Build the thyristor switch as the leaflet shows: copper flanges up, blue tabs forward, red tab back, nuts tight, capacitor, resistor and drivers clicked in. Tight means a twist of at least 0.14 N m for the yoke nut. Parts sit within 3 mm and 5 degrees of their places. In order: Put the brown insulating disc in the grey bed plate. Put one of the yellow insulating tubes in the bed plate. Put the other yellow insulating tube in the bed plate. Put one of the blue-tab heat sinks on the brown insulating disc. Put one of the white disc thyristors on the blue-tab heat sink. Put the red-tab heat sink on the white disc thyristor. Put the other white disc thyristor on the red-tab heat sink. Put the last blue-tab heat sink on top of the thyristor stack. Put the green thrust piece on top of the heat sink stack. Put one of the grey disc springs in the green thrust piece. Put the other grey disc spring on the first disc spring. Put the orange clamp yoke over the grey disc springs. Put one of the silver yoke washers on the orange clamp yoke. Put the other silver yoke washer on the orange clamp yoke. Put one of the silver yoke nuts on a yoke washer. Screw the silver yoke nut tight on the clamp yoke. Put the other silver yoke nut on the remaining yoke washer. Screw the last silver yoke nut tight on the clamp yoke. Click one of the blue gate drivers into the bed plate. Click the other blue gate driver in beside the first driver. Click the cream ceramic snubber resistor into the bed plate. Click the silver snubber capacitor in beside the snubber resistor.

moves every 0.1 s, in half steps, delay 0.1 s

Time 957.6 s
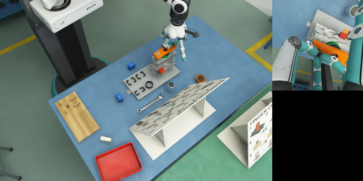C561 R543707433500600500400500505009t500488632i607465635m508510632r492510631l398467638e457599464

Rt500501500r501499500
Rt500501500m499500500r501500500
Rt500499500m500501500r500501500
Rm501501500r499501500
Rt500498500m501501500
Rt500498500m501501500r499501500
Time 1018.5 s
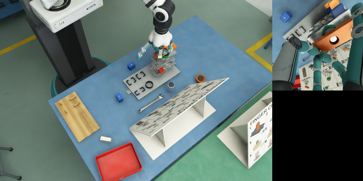C561 R525706420500600500559499420009t500488633i596469642m507510633r492510633l404469641e447592460

hold
Ri498501501r504496496l502501501
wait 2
R497498500
hold
Rt500503498m498498498r503497497
Rt500501499m499499499r501499499
Rt500499500m500501500r500501500
Rm501501500r499501500
Rt500498500
Rt500497500i503499499m501502500r499502500l497499499
Rt500496500i511496493m502502500r498503500l489496494
Ri515495491r499502500l487496492
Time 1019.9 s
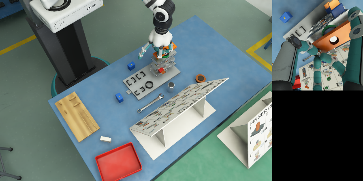C561 R525706420500600500559500420012t500486633i593470643m508512633r491512633l406470643e447591460

Ri513496491l487496491
Ri511496491l490497492
R497498500500490500500i504498496l492497493
R496502499500456500500t500500499i507497493l494498495
R497504498500422500500
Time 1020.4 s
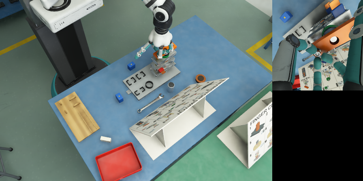C561 R525706420500600500565500424016t500484633i607465635m510513633r490513633l390464632e447592460

R497502498500408500500i507498494
R497500500500404500500i504499496
R496498502500404500500i504499496
R497498500500404500500
R497498500500402500500i502499498
